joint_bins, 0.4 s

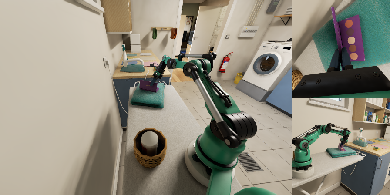R joints 39 64 101 27 89 128, 422 -240 979, 30 34 -89, 26 -93 -27, 5. Camera 56 271 1288, 53 -64 -56, -77 -63 0

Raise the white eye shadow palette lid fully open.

124 108 136 118 116 127 17
